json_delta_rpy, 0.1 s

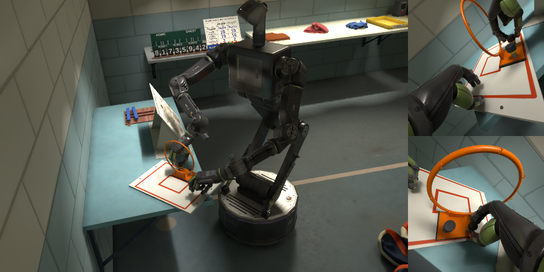R 564 -51 767, 9 -4 -99, 94 -34 10, 25, tips 14 28 123, 24 67 125, 6 68 125, -10 40 59, -22 40 54. L 630 137 739, 26 -32 -91, -57 71 -41, 29, tips 15 -25 124, 24 -69 125, 6 -70 125, -10 -40 66, -22 -39 59. Base. Camera 1428 1037 1724, -59 -62 -51, -70 71 -6

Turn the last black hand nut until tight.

{"right": {"position": {"x": -0.1, "y": -0.4, "z": -0.5}, "rotation": {"roll": -0.7, "pitch": 0.9, "yaw": 11.7}, "grip": 0.28, "thumb": {"thumb_x": 1.0, "thumb_y": -1.1, "thumb_z": 1.3}, "ring": {"ring_x": 0.0, "ring_y": 0.0, "ring_z": 2.0}, "little": {"little_x": 0.8, "little_y": -1.1, "little_z": 1.9}}, "left": {"grip": 0.45}}
